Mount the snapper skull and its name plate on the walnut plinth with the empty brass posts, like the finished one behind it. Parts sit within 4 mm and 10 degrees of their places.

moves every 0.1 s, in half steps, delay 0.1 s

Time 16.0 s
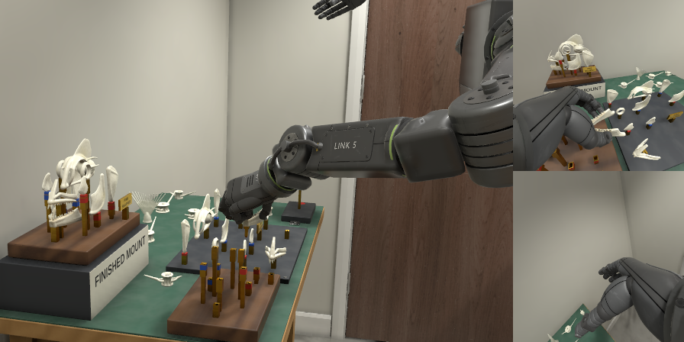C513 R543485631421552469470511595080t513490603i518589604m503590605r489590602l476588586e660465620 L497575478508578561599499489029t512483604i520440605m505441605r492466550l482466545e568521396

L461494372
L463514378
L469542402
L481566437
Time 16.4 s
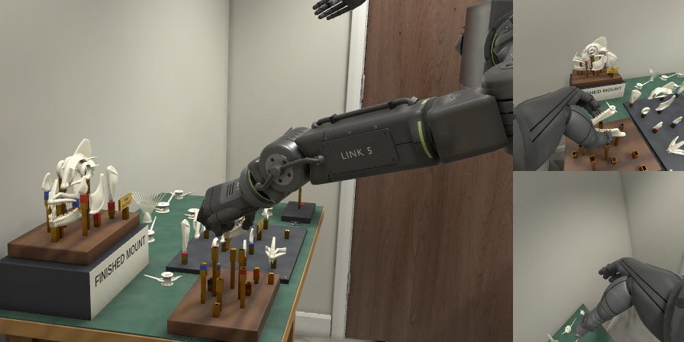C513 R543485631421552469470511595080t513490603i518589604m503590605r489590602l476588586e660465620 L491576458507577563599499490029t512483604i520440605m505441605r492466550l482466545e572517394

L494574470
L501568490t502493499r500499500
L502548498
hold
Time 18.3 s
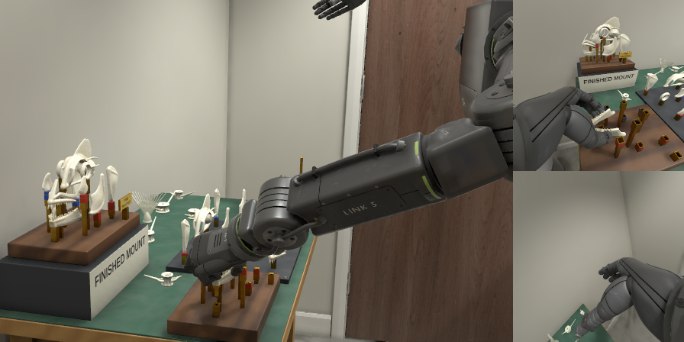C513 R543485631421552469470511595080t513490603i518589604m503590605r489590602l476588586e660465620 L490589455507578563599499490029t513483604i520440606m505442605r492465550l482466545e570523396

L504512500
L502514500498502504500
L502514500
L502512500
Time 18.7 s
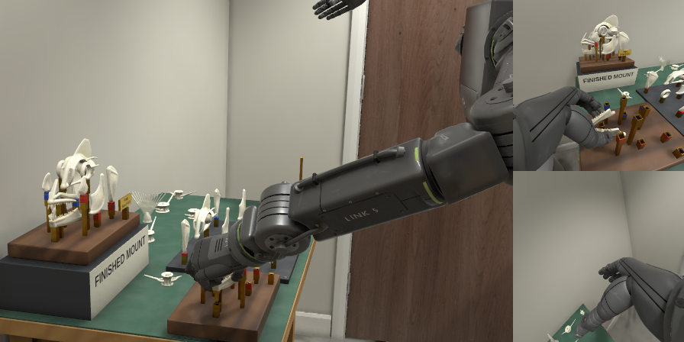C513 R543485631421552469470511595080t513490603i518589604m503590605r489590602l476588586e660465620 L490591455506578562599501489029t513482604i520440606m505442605r492465550l482466545e570525396

L502512500
L502514500
L502514500
L502514500
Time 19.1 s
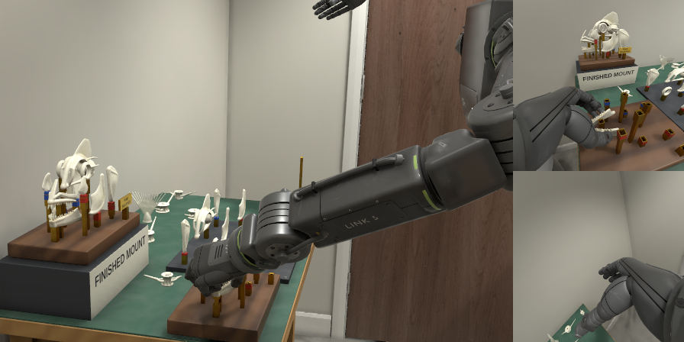C513 R543485631421552469470511595080t513490603i518589604m503590605r489590602l476588586e660465620 L490594455506578562599501489029t513482604i520440606m505442605r492465550l482466545e570526396

L502510500
hold
hold
hold
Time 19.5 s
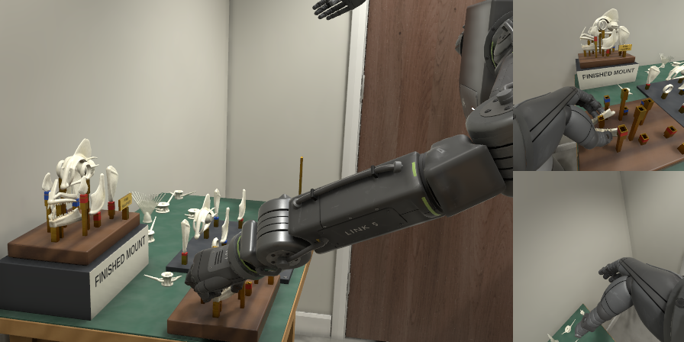C513 R543485631421552469470511595080t513490603i518589604m503590605r489590602l476588586e660465620 L490595455506578562599501489029t513482604i520440606m505442605r492465550l482466545e570527397

Lt500496499i500503499
Lt500499500i500501500m500501500
Lt500501500i500499500m500499500
Lt500501500i500498500m500498500
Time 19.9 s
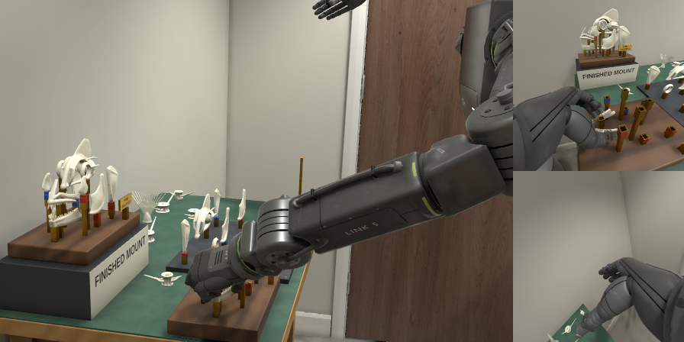C513 R543485631421552469470511595080t513490603i518589604m503590605r489590602l476588586e660465620 L490595455506578562599501489031t513484604i520440606m505441605r492465550l482466545e570527397

Lt500502500i500497500m500497500
Lt500503500i500497500m500497500
Lt500505500i500493500m500493500r500500502l500500501
Lt500503500i500495500l500500502
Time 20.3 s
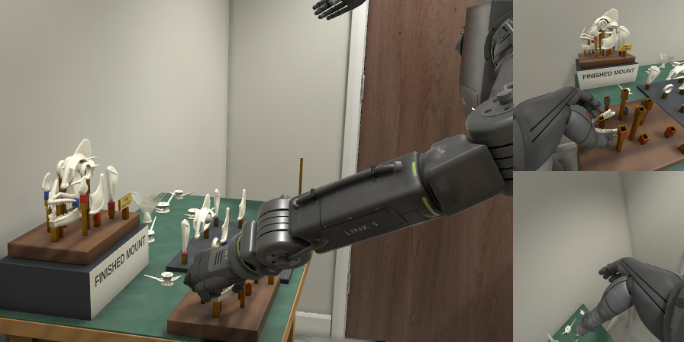C513 R543485631421552469470511595080t513490603i518589604m503590605r489590602l476588586e660465620 L490595455506578562599501489040t513487604i520434606m505436605r492465551l482466546e570527397

Lt500502500r500500503l500500502
hold
Ll500500501
L502496500r500500502l500500501
L502490500
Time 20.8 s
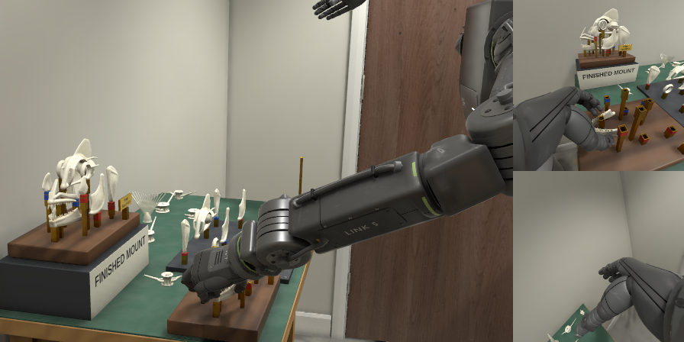C513 R543485631421552469470511595080t513490603i518589604m503590605r489590602l476588586e660465620 L490595455506578562599501489043t513488604i520433606m505433605r492465554l481466548e570527397

L502474500l500500501
L502454500r500501501
L504428504
L505414516r500501501l501501501
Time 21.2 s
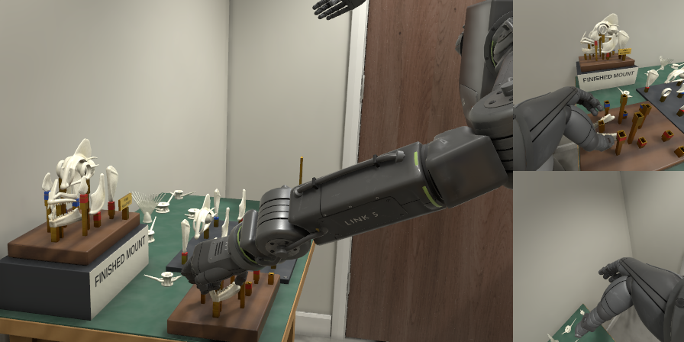C513 R543485631421552469470511595080t513490603i518589604m503590605r489590602l476588586e660465620 L490589455506578562599501489043t513488604i520433606m505433605r492466555l481466549e571523395

L511418553498500500500
L517440591496502500500l501501501
L521468621492502500500
L524490638490504501500e452526529
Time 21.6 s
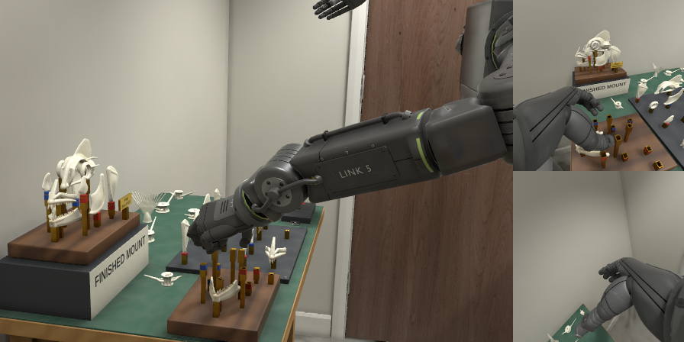C513 R543485631421552469471511595080t513490603i518589604m503590605r489590602l476588586e660465620 L493578469507580559599500487043t513488604i520433606m505433605r492466556l482467550e569520395

L524504642490504503500
L524512642488504503500
L524516640488502503500
L524518640488502503500
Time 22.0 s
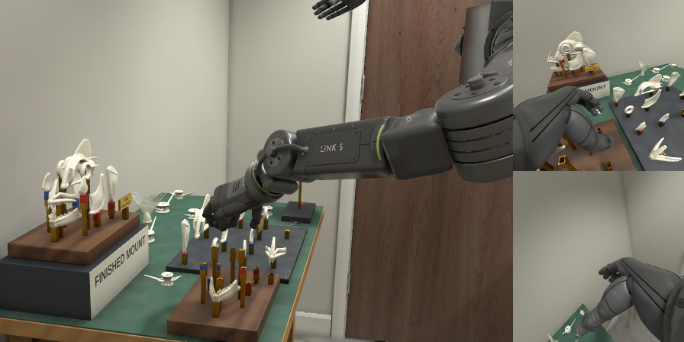C513 R543485631421552469471511595080t513490603i518589604m503590605r489590602l476588586e660465620 L496580489508584554599500485043t513488604i520433606m505433605r492466556l482467550e560528403

L524518640488504503500
L524518640488504501500e437564597
L526518640488504501500e438558605
L526518640488504501500e442552615
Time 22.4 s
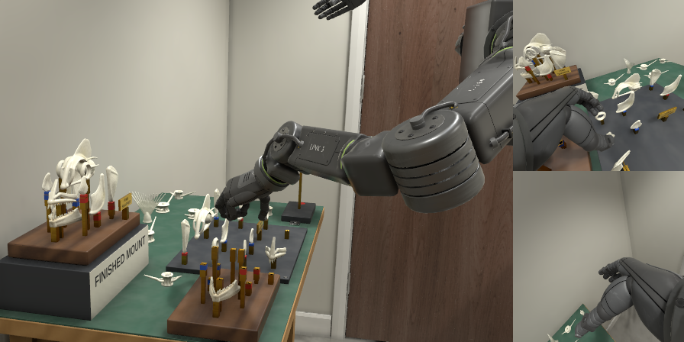C513 R543485631421552469471511595080t513490603i518589604m503590605r489590602l476588586e660465620 L500584515508588547599500483043t513488604i520433606m505433605r492466556l482467550e549539418

L526520638488504501500e449550621
L525520634488504503500e457544624
L524526617e470538615
L521532595494502502500
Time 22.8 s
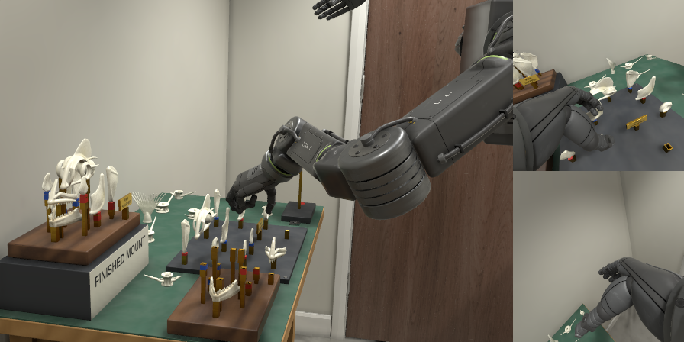C513 R543485632421552469471512595080t513490603i518589604m503590605r489590602l476588586e660465620 L503588534508591541598500481043t513488604i520433606m505433605r492466556l482467550e542547438

L513538559
L508540529
L504528506
hold
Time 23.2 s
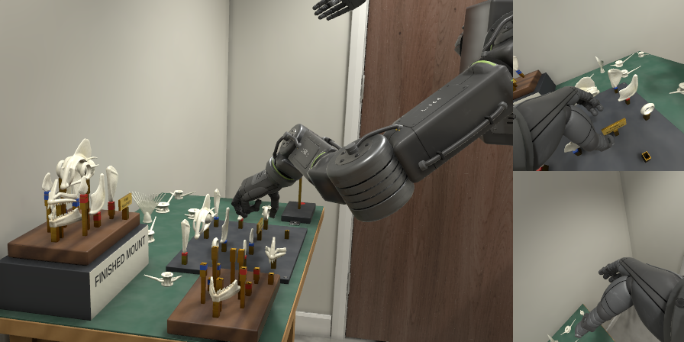C513 R543485632421552469470512595080t513490603i518589604m503590605r489590602l476588586e660465620 L505594542508591540598500481043t513488604i520433606m505433605r492466556l482467550e542551446

L500504498
hold
hold
hold
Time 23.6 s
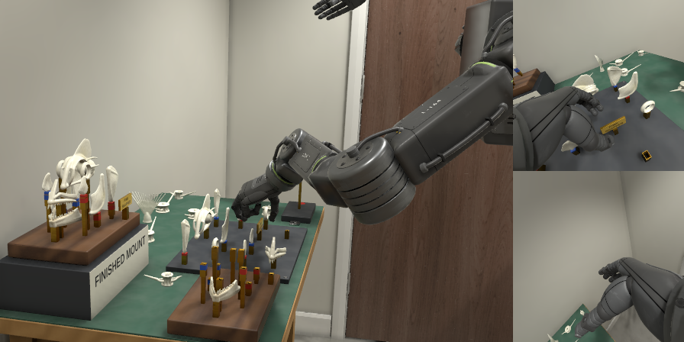C513 R543485632421552469470512595080t513490603i518589604m503590605r489590602l476588586e660465620 L505595542508591540598500481043t513488604i520433606m505433605r492466556l482467550e542551446

hold
L502498496
L502498494
hold
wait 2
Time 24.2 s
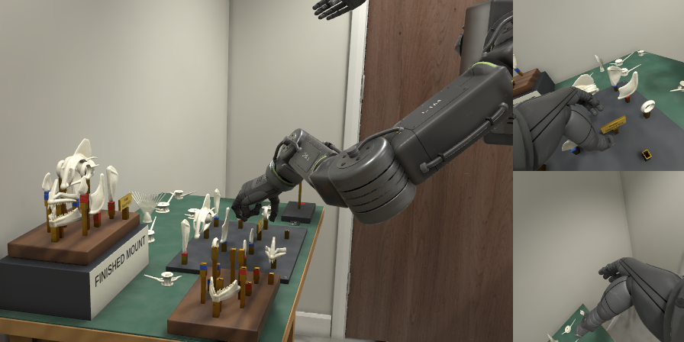C513 R543485632421552469470512595080t513490603i518589604m503590605r489590602l476588586e660465620 L505594542508591540598500481043t513488604i520433606m505433605r492466556l482467550e542551445

L502510502t500497500i500504500m500503500
L502522508t500491500i500510500m500509500
L503528510t500498500i500501500m500501500
L503526510t500493499i499503499m500503499r500500498l500500499
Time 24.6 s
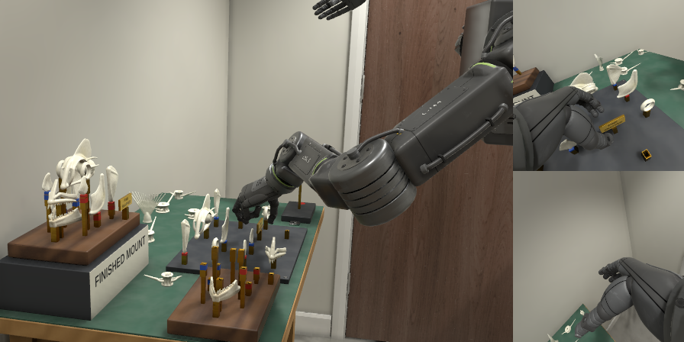C513 R543485632421552469470512595080t513490603i518589604m503590605r489590602l476588586e660465620 L505597543508591540598500481032t513483604i520439606m505438605r492466556l482467550e543552447

L504516506t500498500i500505499m500504500r499500500l500501500
L502508502t500496500i500506500m500505500r499500500
Lt500497500i500504500m500504500r500500501l500500501
Lt500496500i500502500m500503500
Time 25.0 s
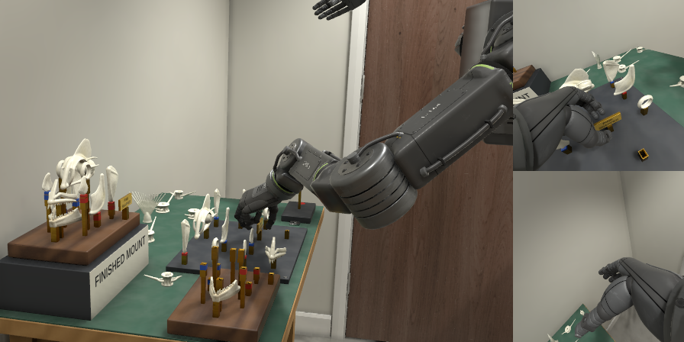C513 R543485632421552469470512595080t513490603i518589604m503590605r489590602l476588586e660465620 L505599544508591540598500481024t513479604i520443605m505442605r491466556l482467550e543553448

Lt500498500m500501500
Lt500496499i500503499m500503499r500500498l500500498
Lt500497500i500505500m500505500r500500499l501500500
Lt500497500r500500501l501500500
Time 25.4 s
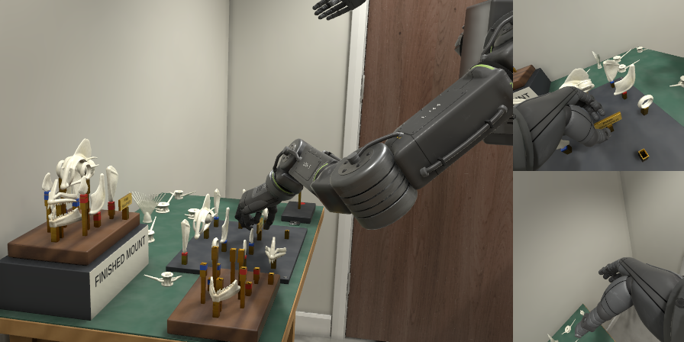C513 R543485632421552469470512595080t513490603i518589604m503590605r489590602l476588586e660465620 L505599544508591540598500481018t513476604i520446605m505445605r492466555l482467549e543553448

Lt500498501m500504501r500500501l500500501
Lt500497500i500505500m500505500
Lt500496500i500505500m500505500
Lt500495500i500505500m500505500
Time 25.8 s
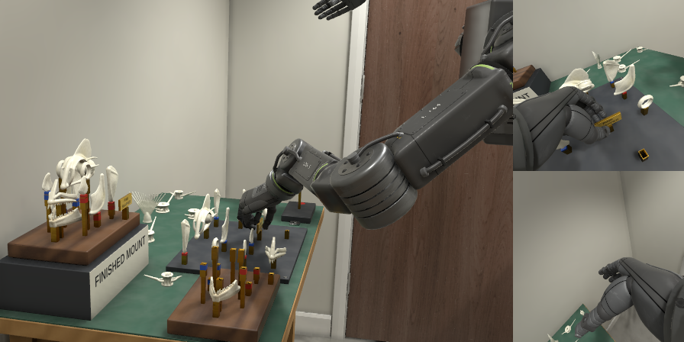C513 R543485632421552469470512595080t513490603i518589604m503590605r489590602l476588586e660465620 L505599544508591540598500481009t513473604i520451605m505451605r492466556l482467550e543553448

Li500505500m500505500
Lt500496500i500505500m500505500
Lt500496500m500504500
Lt500497499i499501499m500501499
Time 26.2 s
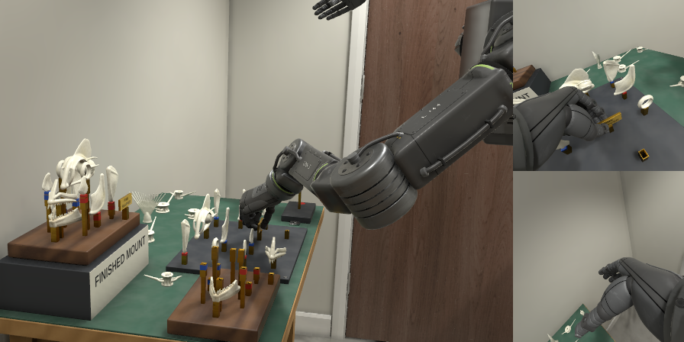C513 R543485632421552469470512595080t513490603i518589604m503590605r489590602l476588586e660465620 L505599544508591540598500481002t513470605i521456606m506456606r492466556l482467550e543553448

Lt500494498i499502499m500502498r500500498l500500498
Ll501500498
L502490498t500493498i499504499m499504499r500500497
L502472498l501500498
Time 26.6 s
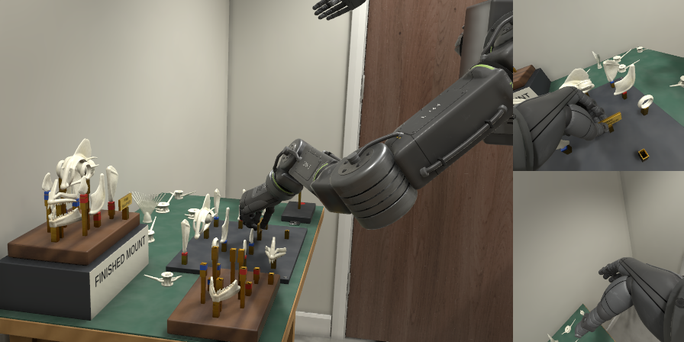C513 R543485632421552469470512595080t513490603i518589604m503590605r489590602l476588586e660465620 L505599544508591540598500481001t513469604i520456606m505455606r492466553l483467548e543553448

L503452490r500500498
L503434476e485468473
L505432448t501493498m500504498r500500498l500499498
L507440416
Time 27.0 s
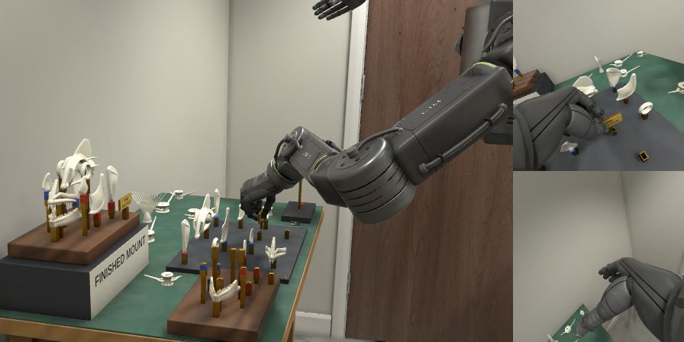C513 R543485632421552469470512595080t513490603i518589604m503590605r489590602l476588586e660465620 L506589539508591540598500481000t513469605i520456606m505456606r492466551l482467546e541549444

L506456388
L509472372
L509482366r500499499e541452380
L509488364
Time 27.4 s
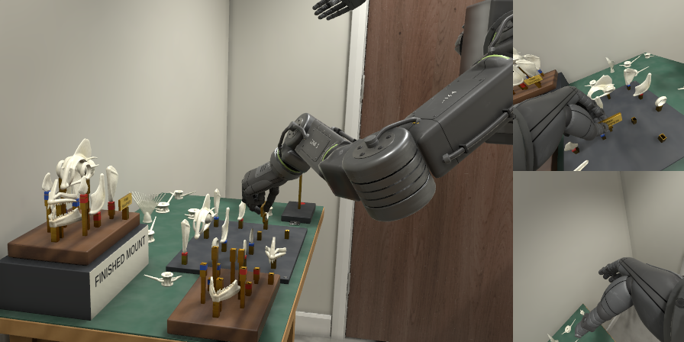C513 R543485631421552469470512595080t513490603i518589604m503590605r489590602l476588586e660465620 L506585522508591540598500481000t513469605i520456606m505456606r492466550l482466545e546543426

L509492364498502498500
L509494364
L511496364
L511496366
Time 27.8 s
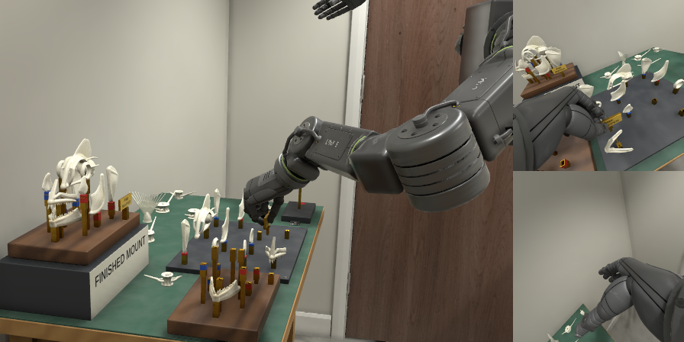C513 R543485631421552469470512595080t513490603i518589604m503590605r489590602l476588586e660465620 L508584500509591540598499480000t513469605i520456606m505456606r492466550l482466545e556534408

L509502376
L508510392
L507522418
L505530448
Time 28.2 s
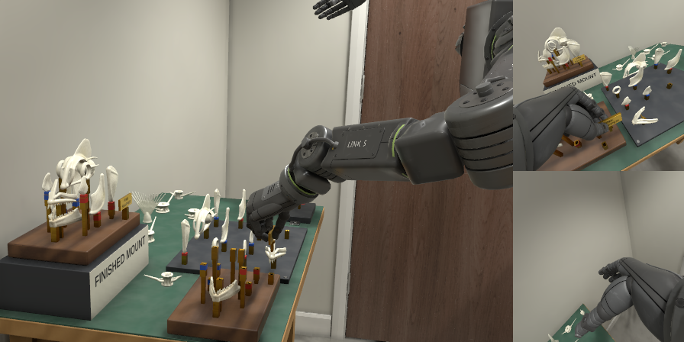C513 R543485631421552469470511595080t513490603i518589604m503590605r489590602l476588586e660465620 L509585482509591540598499480000t513469605i520456606m505456606r492466550l482466545e566525398

L503530474
hold
hold
hold
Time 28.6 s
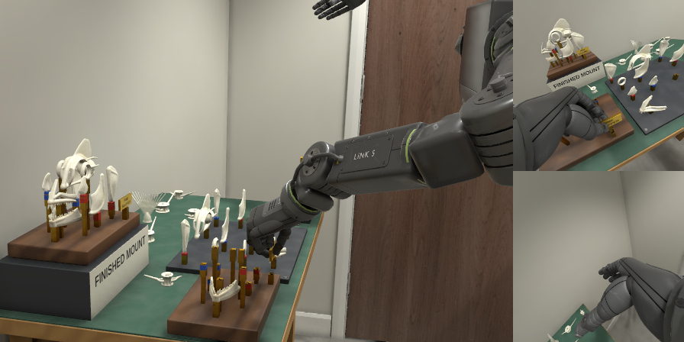C513 R543485631421552469470512595080t513490603i518589604m503590605r489590602l476588586e660465620 L509589478509591540598499480000t513469605i520456606m505456606r492466550l482466545e568524397

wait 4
L502500502
hold
hold
hold
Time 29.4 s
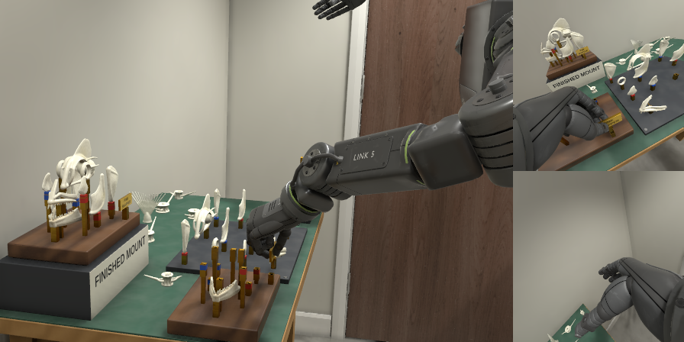C513 R543485631421552469470511595080t513490603i518589604m503590605r489590602l476588586e660465620 L509589479509591539598499480000t513469605i520456606m505456606r492466550l482466545e568525397

hold
L500502498502500504500
L500508500504500508500
L500512500506500508500
L502514500504500506500
L502514500
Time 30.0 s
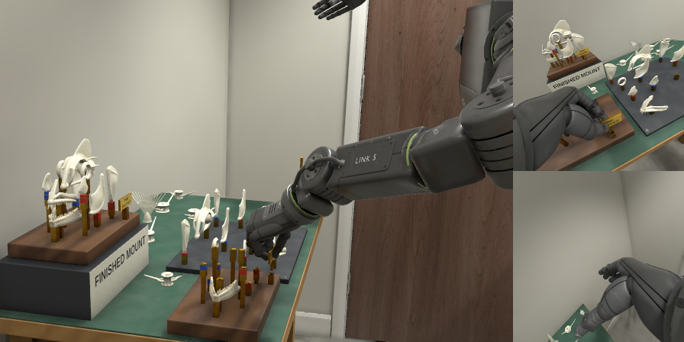C513 R543485631421552469470512595080t513490603i518589604m503590605r489590602l476588586e660465620 L509591479506591541598503480000t513469605i520456606m505456606r492466550l482466545e568526397

L504514498
L502514498
L502514498
L502514500
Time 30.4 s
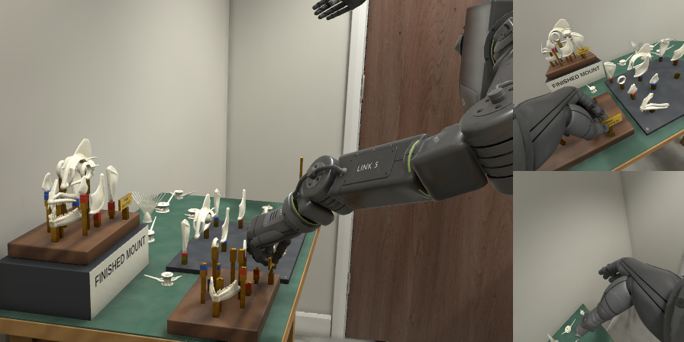C513 R543485631421552469470512595080t513490603i518589604m503590605r489590602l476588586e660465620 L509593479505591542598504480000t513469605i520456606m505456606r492466550l482466545e569527397

L502514500
L502510500
hold
hold
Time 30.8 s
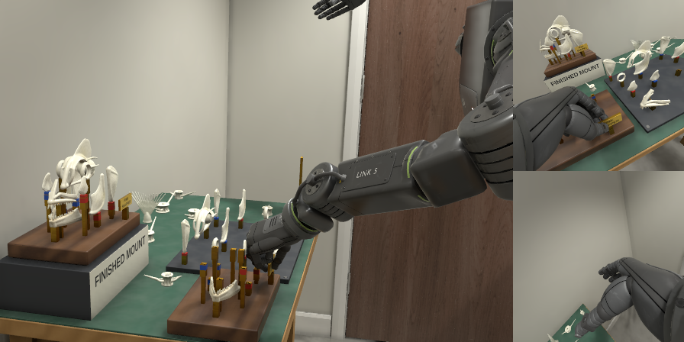C513 R543485631421552469470511595080t513490603i518589604m503590605r489590602l476588586e660465620 L509595479505591542598504480000t513469605i520456606m505456606r492466550l482466545e568528398

hold
Lt500495499i500503499m500502499
Lt500499500i500501500m500501500
Lt500501500i500499500m500499500
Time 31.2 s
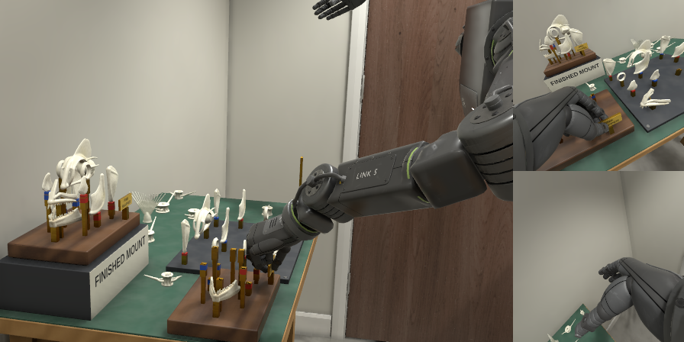C513 R543485631421552469470511595080t513490603i518589604m503590605r489590602l476588586e660465620 L509595479505591542598504480001t513470605i520456606m505456606r492466550l482466545e568528398

Lt500501500i500498500m500498500
Lt500502500i500497500m500498500
Lt500502500i500497500m500497500
Lt500505500i499492500m500492500r500500501l500500501
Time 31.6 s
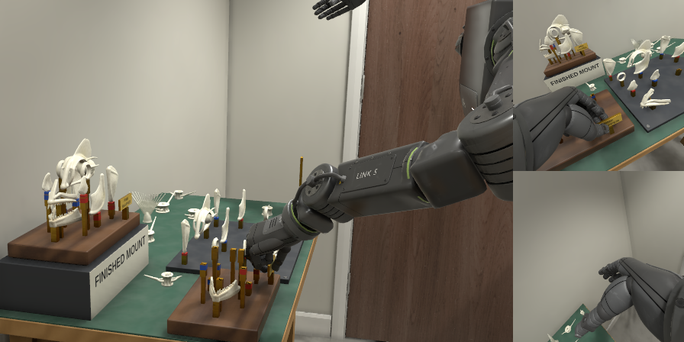C513 R543485631421552469470511595080t513490603i518589604m503590605r489590602l476588586e660465620 L509595479505591542598504480006t512472605i520453606m505454606r492466550l482466545e568528398

Lt500504500i500494500m500493500r500500502
Lt500501500r500500503
Lr500500503l500500501
Ll500500501
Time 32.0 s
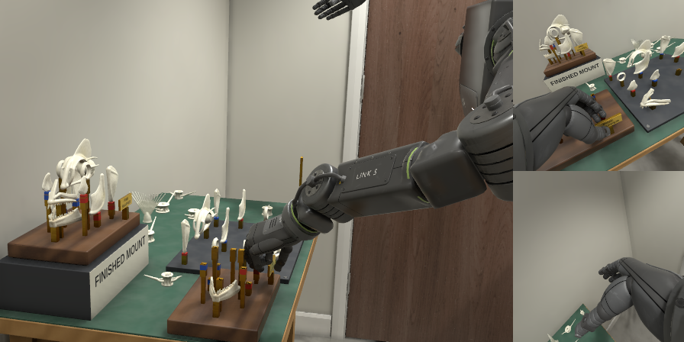C513 R543485631421552469470511595080t513490603i518589604m503590605r489590602l476588586e660465620 L509595479505591542598504480015t512474605i520447606m505447606r492466553l482466546e568528398

L502496500m500500499r500500502l500500501
L502490500l500500501
L502474502l500500501
L499456510r500501501l500500501
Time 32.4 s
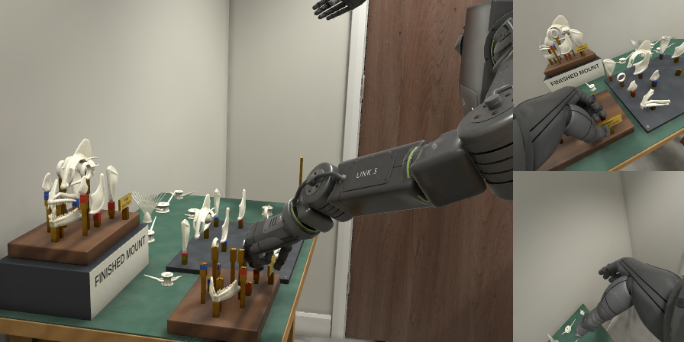C513 R543485631421552469470511595080t513490603i518589604m503590605r489590602l476588586e660465620 L509593479505591542598504480014t512474605i520447606m505447605r492466555l482466548e568528398

L490442536l500501502e475486509
L480440565e459508526
L471448599498500500500e433530552
L463460622496498500500
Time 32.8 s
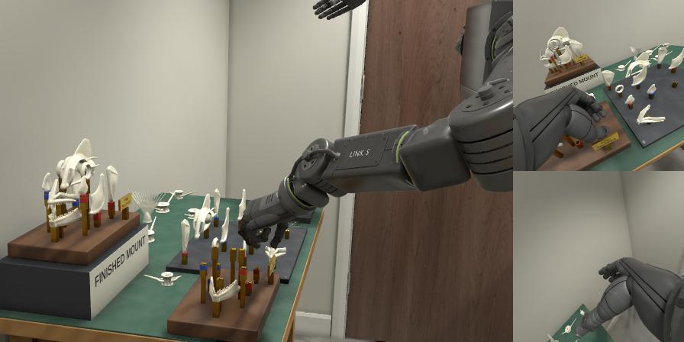C513 R543485631421552469471511595080t513490603i518589604m503590605r489590602l476588586e660465620 L505584490505591541598503480014t512474605i520447606m505447605r492467555l482467550e563528401

L458472636494498500500
L456480640492496500500
L456484642492496500500
L458486642492496502500e416534636
